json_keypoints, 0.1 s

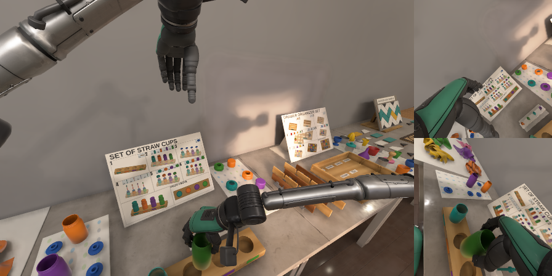R 357 -93 156, 1 0 -100, 62 79 1, 48, tips 16 14 124, 24 78 125, 6 77 125, -10 43 56, -22 41 51. L 488 -94 547, 0 0 -100, -100 0 0, 96, tips 15 12 123, 21 -106 124, 4 -106 125, -13 -107 122, -28 -104 102. Base. Head -17 27. Camera 95 -26 636, 84 -25 -47, -29 -96 0
{"right": {"points": [355.8, -92.8, 275.7, 336.0, -119.9, 155.5, 378.3, -66.2, 155.9], "thumb": [15.6, 14.5, 124.3], "index": [23.7, 78.5, 125.1], "middle": [6.5, 77.2, 125.4], "ring": [-10.0, 43.0, 55.9], "little": [-21.8, 41.2, 50.7]}, "left": {"points": [488.3, -94.0, 667.3, 430.4, -94.5, 547.3, 546.4, -94.4, 547.3], "thumb": [15.1, 12.0, 123.1], "index": [21.1, -105.7, 124.2], "middle": [4.0, -106.2, 125.3], "ring": [-12.5, -106.9, 121.6], "little": [-28.1, -104.4, 102.2]}, "base": [0.0, 0.0, 0.000], "head": [-0.290, 0.477]}

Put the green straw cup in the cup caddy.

{"right": {"points": [343.6, -144.7, 271.4, 329.6, -167.9, 151.4, 357.8, -122.2, 151.4], "thumb": [16.7, 36.0, 120.5], "index": [22.7, 67.7, 123.5], "middle": [6.3, 65.7, 122.8], "ring": [-10.3, 42.4, 56.1], "little": [-21.0, 40.4, 51.5]}, "left": {"points": [488.1, -94.0, 667.4, 430.2, -94.4, 547.3, 546.2, -94.3, 547.4]}, "base": [-0.2, 0.0, 0.000]}
